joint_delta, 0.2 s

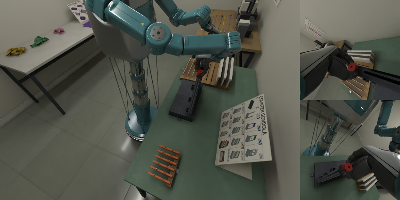R joints 65 13 -59 45 90 -99 -105, 479 -117 1144, 0 0 -100, -69 73 0, 27, tips 15 26 125, 24 68 125, 7 68 126. L joints 35 20 -42 101 -1 -112 82, 480 215 1144, 1 1 -100, -64 -77 -1, 27, tips 15 -25 125, 24 -67 126, 7 -66 126. Torso joints 578. Base. Camera 502 -772 1600, -31 60 -74, 91 41 -5

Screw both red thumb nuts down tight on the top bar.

R500500500500500500500484t500510497i500497499m500496498 L500500500500500500500485t501491498i500503500m500503499 B500500500
